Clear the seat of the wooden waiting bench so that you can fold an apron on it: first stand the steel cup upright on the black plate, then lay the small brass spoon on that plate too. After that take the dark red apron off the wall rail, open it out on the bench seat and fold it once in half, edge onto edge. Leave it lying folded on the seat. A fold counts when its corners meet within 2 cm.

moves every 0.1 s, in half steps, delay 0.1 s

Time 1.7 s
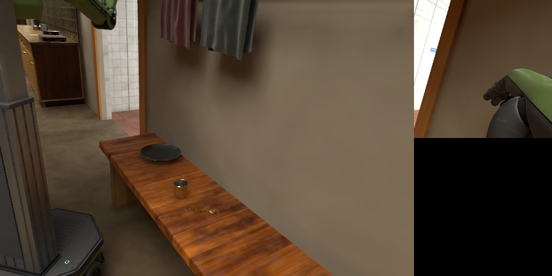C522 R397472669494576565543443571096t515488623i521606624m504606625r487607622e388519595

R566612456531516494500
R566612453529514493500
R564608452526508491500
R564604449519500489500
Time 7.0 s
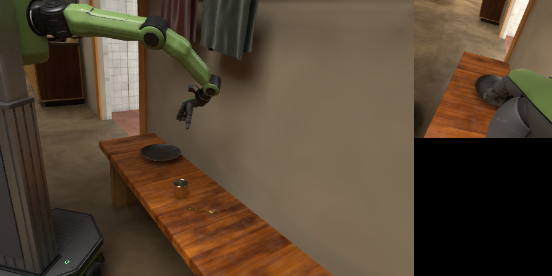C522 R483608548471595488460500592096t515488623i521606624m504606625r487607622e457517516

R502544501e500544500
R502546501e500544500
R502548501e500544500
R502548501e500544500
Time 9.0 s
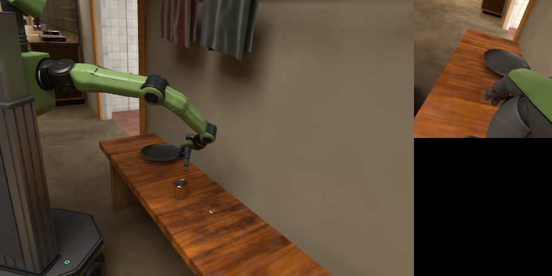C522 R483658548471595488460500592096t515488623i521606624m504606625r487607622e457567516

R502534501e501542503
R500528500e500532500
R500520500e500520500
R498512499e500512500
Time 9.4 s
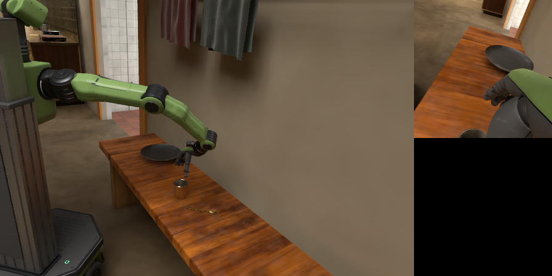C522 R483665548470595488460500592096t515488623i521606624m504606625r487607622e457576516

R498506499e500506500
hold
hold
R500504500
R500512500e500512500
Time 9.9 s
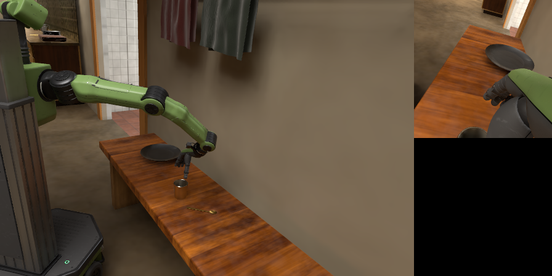C522 R483666548470595488460500592096t515488623i521606624m504606625r487607622e457577516

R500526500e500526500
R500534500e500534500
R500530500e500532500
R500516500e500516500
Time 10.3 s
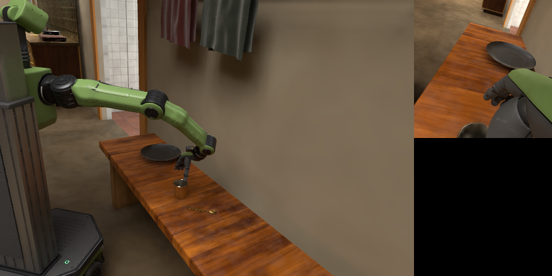C522 R483671548471595488460500592096t515488623i521606624m504606625r487607622e457582516

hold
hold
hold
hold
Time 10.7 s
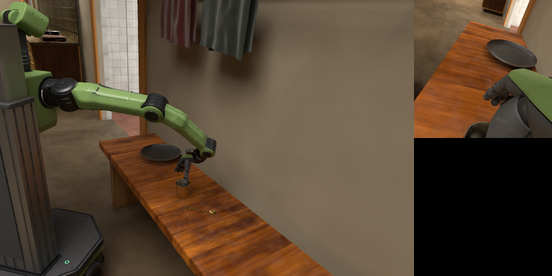C522 R483673548471595488460500592096t515488623i521606624m504606625r487607622e457584516

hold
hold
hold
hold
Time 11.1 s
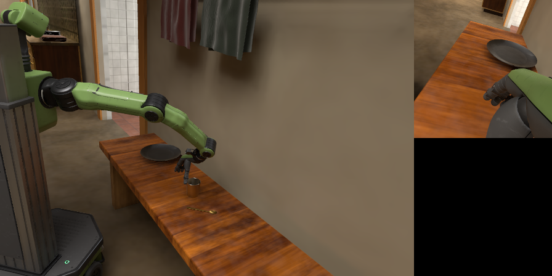C522 R483673548471595488460500592096t515488623i521606624m504606625r487607622e457584516

hold
R514498507499512497500
R532498514499526494500
R547498520501538491500
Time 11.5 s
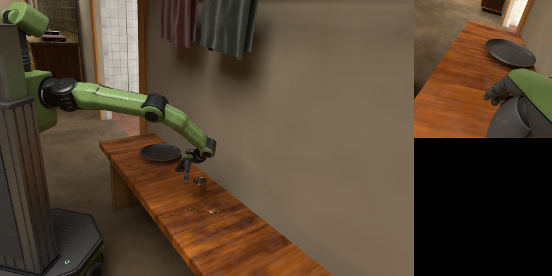C522 R484673549471595488463500593096t515488623i521606624m504606625r487607622e457584516

R561498524502548489500
R567502526502554489500
R565510525501556488500
R555526518499554487500
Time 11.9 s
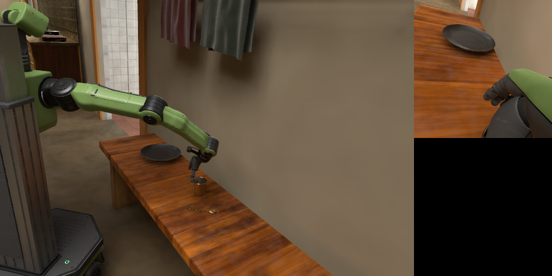C522 R497673554475597498497501600096t515488623i521606624m504606625r487607622e457586512

R543538512498548484500
R521546505497534486500
R503548502497522486500
R499548502496520485500
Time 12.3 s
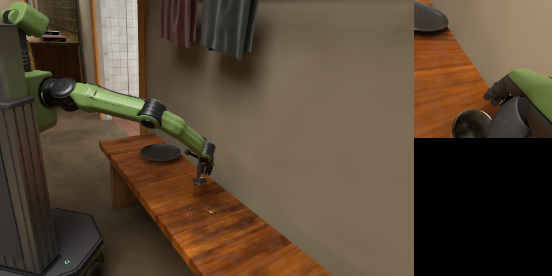C522 R506680557485599504531501595096t515488623i521606624m504606625r487607622e456589509

R499542502493520486500
R497532501493518488500
R497522501497514491500
R498512499
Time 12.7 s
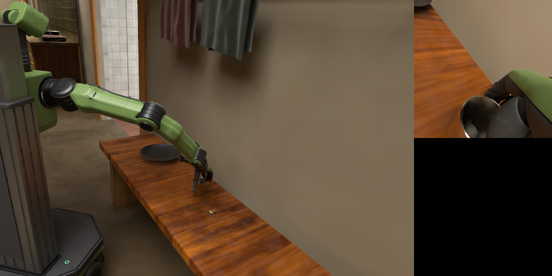C522 R506689557496600501545501589096t515488623i521606624m504606625r487607622e455590507

R500504500499502497500
hold
hold
Rt500504501i500496501m500496500r500496500
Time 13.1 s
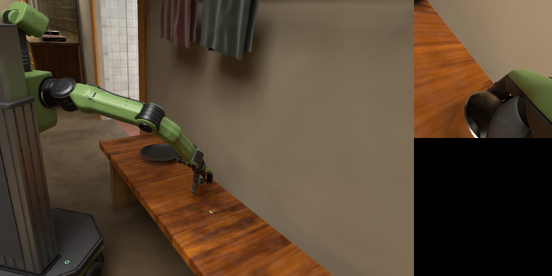C522 R506691557499600501548500588096t515488623i521606624m504606625r487607622e455591506

Rt500512501i500488501m500488500r500488500
Ri500487501m500488500r500488500
Rt500512500i500489500m500488500r500488500
Rt500512500i500489500m500488500r500488500
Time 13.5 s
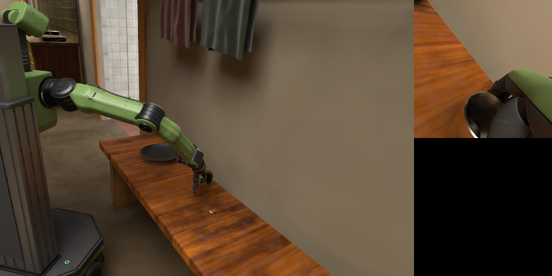C522 R506691557498600501548500588079t515499624i521593626m504595625r488595622e455591506

Rt500513500i500489500m500488500r500488500
Rt500512500i500489500m500488500r500489500
Rt500505500i500499500m500499500r500495500
Rt501510500i500497500m500501500
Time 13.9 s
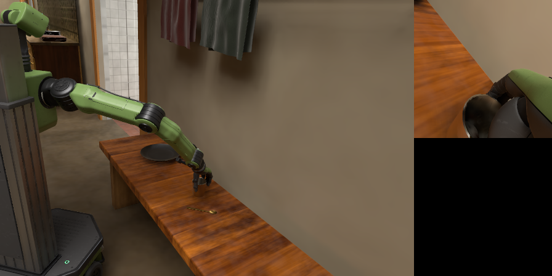C522 R506691557498600501548500588057t515510624i521582626m504582626r488580622e455591506

Rt501517498i500494499m500499499
Rt501516498i500491499m500496499
Rt501516498i499488499m500493499r500498500
Rt501516498i499487499m500492499
Rr500498500
hold
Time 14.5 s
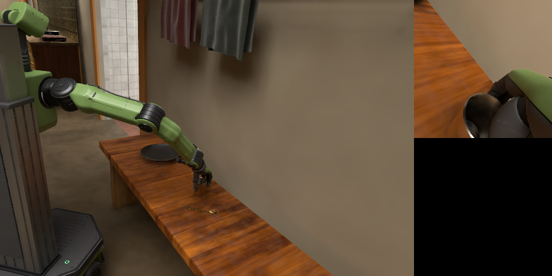C522 R506691557498600501548500588055t515513624i521584625m504583625r488578622e455591506

R500498500500498500500t501518497i500487499
R500490500499486502500t501519497i500486499
R500478500499472502500
R502466501499460502500t501520497
R500456500500452500500
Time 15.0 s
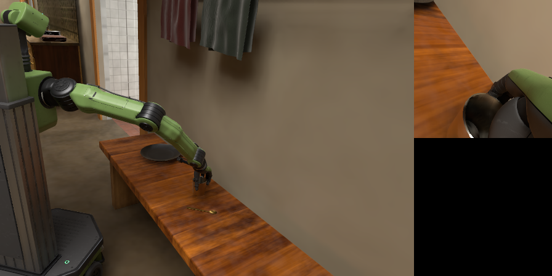C522 R506688557498600500538501592055t515513624i521583625m504583625r488578622e455590507

R500458500500458500500
R498468499500470500500
R498482499500484500500
hold
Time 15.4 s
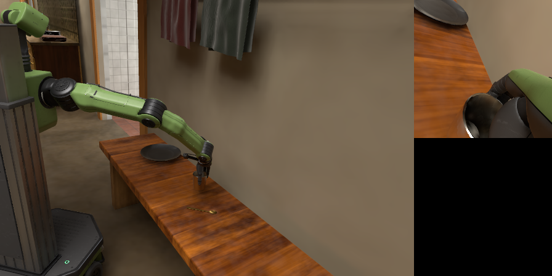C522 R506680557498600500507501600055t515514624i522583625m504583625r488578622e456587511

hold
hold
R494500520500504500500
R487500544501510503500
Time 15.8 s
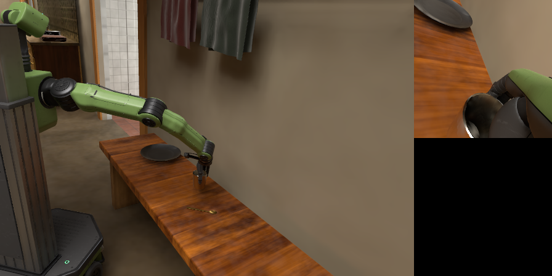C522 R506680558498600500508501600055t515514624i522583625m504583625r488578622e457587511

R479498570501516503500
R471498589502520501500
R462500595504524498500
R456502591509528494500
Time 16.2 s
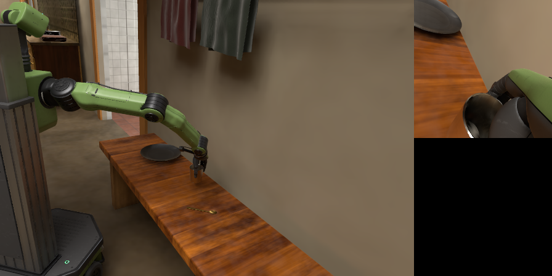C522 R501680574497600501520500598054t515514624i522583625m504583625r488578622e457584516

R450504577513530492500
R449502562517532490500
R449500547519532489500
R446498536521532490500
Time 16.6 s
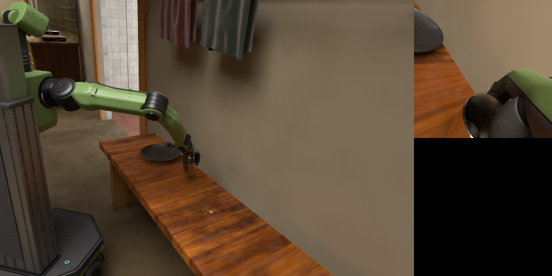C522 R490680590504599511542489590054t515514624i522583625m504583625r488578622e458583516

R448496527521532487500
R449494526521534487500
R449494528518536491500
R449496536513538495500
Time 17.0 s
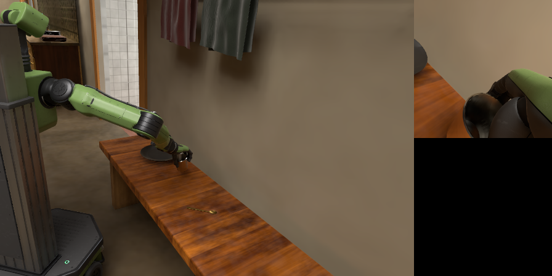C522 R477679597518595524563470571054t515514624i522583625m504583625r488578622e451605503

R453496545506538499500
R452496557498538503500
R453494572489534512500
R456492586484528520500
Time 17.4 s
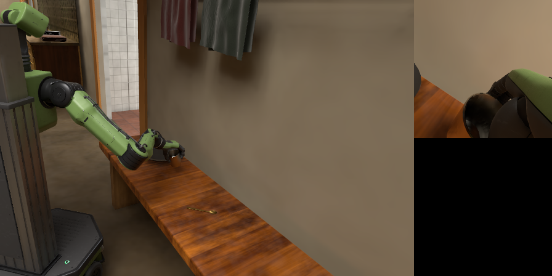C522 R468678607522596519580471553054t515514624i522583625m504583625r488578622e438631507

R460490598482516524500
R465490605483504522500
R472490609487492520500
R476494610492484516500
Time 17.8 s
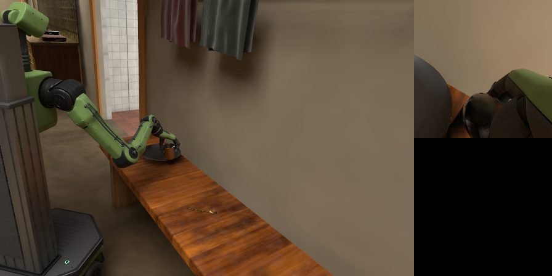C522 R459677628506600504587492548054t515514624i522583625m504583625r488578622e422648539

R479496609495478511500
R481500610498474506500
R484502605501474503500
R488504593502476501500t502520497i498486499m501493499
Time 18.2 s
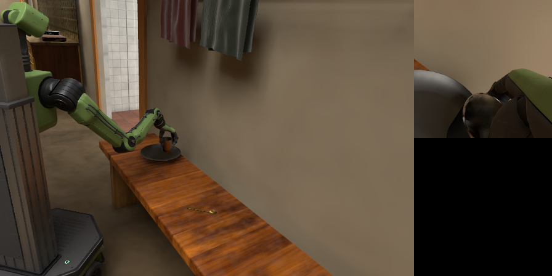C522 R454677652498600500578501563054t515514624i522583625m504583625r488578622e414643564

R491504571503480499500
R493502546504486498500
R497500522
R501500506501498498500
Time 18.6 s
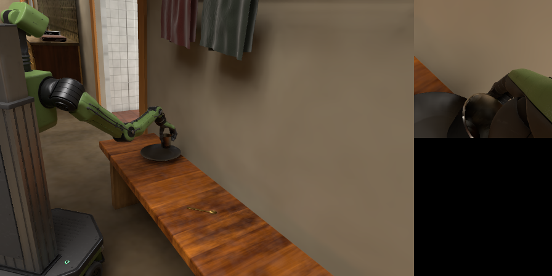C522 R451677666498600501569501572054t515514624i521583626m504583625r488578622e410635578

hold
hold
R500518500
R500536500500498500500
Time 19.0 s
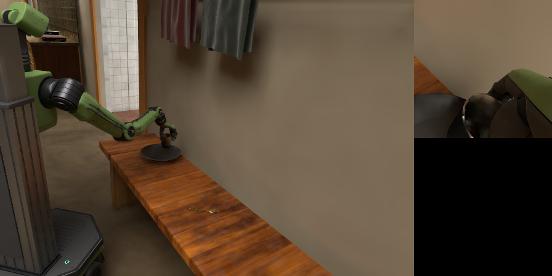C522 R452679666499600501569500573054t515514624i521583626m504583625r488578622e410635578

R500540500500498500500
R500532500
R500524500501498498500
R500520500t501515498i499489499m501495499
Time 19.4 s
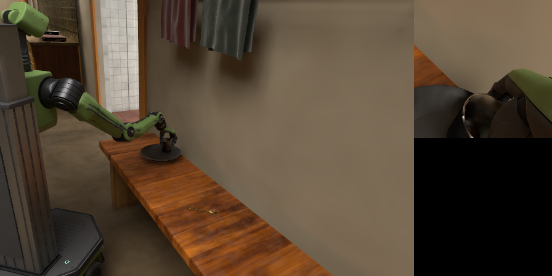C522 R452686666498600501568500574054t515514624i521583626m504583625r488578622e409635578

R500512500500500500500t500505500i500496500m500498500
Rt500499500i500501500m500501500r500501500
Rt500498500i500502500m500502500r500503500
Rt500497500i500503500m500504500r500504500
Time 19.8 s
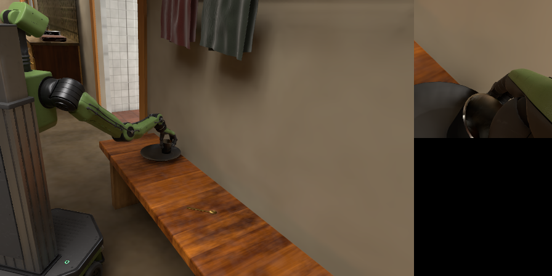C522 R452688666498600501567500574058t515512625i521584626m504584625r488578622e409635578

Rt500496500i500504500m500504500r500505500
Rt500488500i500512500m500511500r500515500
Rt500484500i500511501m500514500r500519500
Ri500509500r500514499
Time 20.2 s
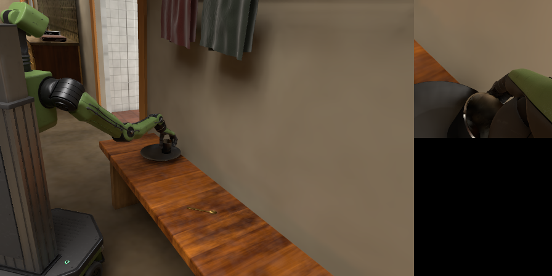C522 R452688666498600501567500574075t515503625i521594626m504592626r488590622e409636578

Ri500503499r500507499
Rr500502500
hold
hold
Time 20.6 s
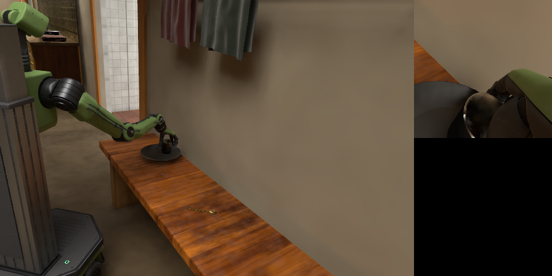C522 R452688666498600501567500574092t515493624i521599625m503600625r487601622e409636578

R500476500
R500452500500502500500
R500430500500504500500
R500422500500504500500
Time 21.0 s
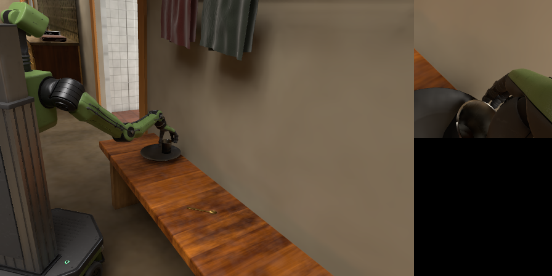C522 R452679666499600501568500573092t515493625i521600625m503600625r487601622e410635578

R500430500500504500500
R498450499
R500474500
hold
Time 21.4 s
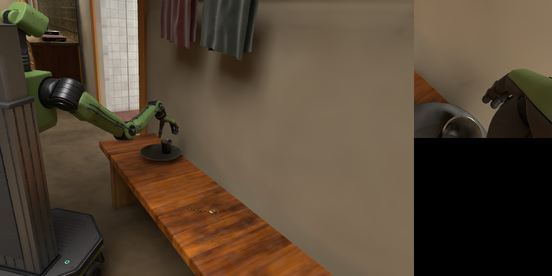C522 R452668666499600501570500572092t515493625i521600625m503601625r487601622e411634579

hold
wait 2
Ri499501500m500493500r500498500
Rt500498500i497503500m501472493r500481499
Rt501496499i496505499m502450472r501451483
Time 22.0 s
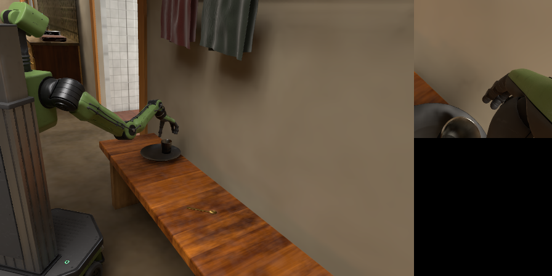C522 R452668666499600501570500572090t515493624i520601625m504596625r487599622e411633579

Rt501495499i496504499m502455457r502445458
Rt500496499i497502499m504476463r502465452
Rm502493478r501489465
Rm500498493r501499485
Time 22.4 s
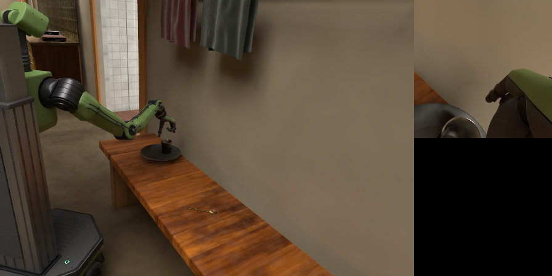C522 R452668666499600501570500572072t515488623i515605624m506544579r489540572e411633579

Rm500499495r501500494
R501500498t500509501i500496501
R513504485503502495500t500516501i500488501
R527508463508504488500t500515499i500488501
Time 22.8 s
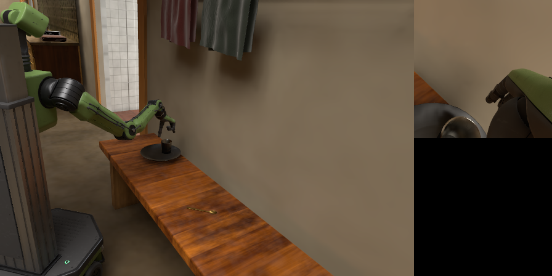C522 R453668665500600502570498571060t515496624i515599626m506543574r490540567e412635577

R543516437515504481500t500511494i500491499
R555522419520504475500t501512487i500490489
R563530403519502472500t501510485i501488483
R566532392519498472500t501511488i501490484
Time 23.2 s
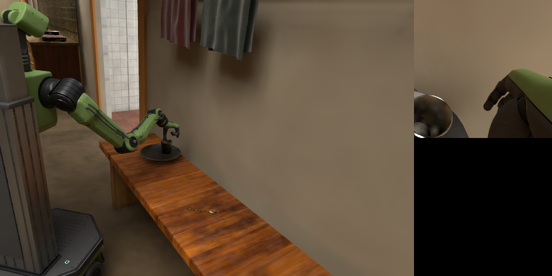C522 R465672648518597515570477568034t516514612i516581615m506543574r490540567e419645554

R565534390518496476500t501512494i501490492
R565534390515492481500t500508498i501489498
R564536388512488486500t500507500i501489500
R563534386508484491500t500498500i500500499r500500499
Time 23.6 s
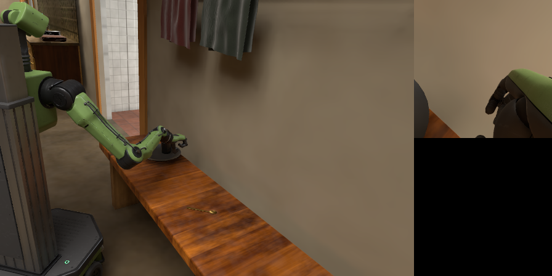C522 R478679628530592526562460568018t517524606i517570608m506543574r490540567e429644530

R561530385502480497500t500502499i500498499m500500498r500500498
R561528385497478501500t500501499i500497500m500501500r499500500
R561526385493478507500t500503500m500500501r500500501
R559522385489480512500t501500500i500499500m500500501r500500501
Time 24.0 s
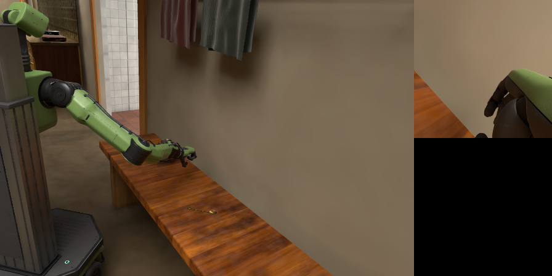C522 R492685603527591531551459576014t517526606i517566607m506544573r490540566e442626507

R555518383485482514500t501505499i501496498m500500499r500500498
R550514379482482517500t500502500i500500501m499500500r500500499
R545510381482484517500t500502500i500497500m499500500
R541508378482488517500t501505498i501495498m500500498r500500498
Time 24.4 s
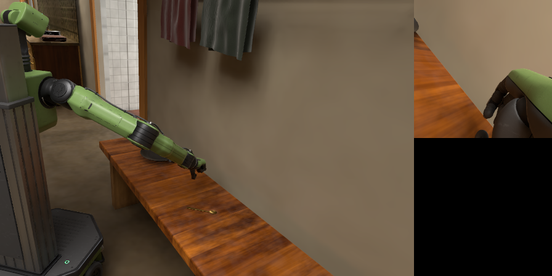C522 R504689577513596523543473586010t517529606i518564607m506543574r490540565e450607501

R536506375481492514500t500500501i500501500m500500501r500500501
R530502373481496514500
R525502374483498510500t500497501m500500502
R519504375484502509500
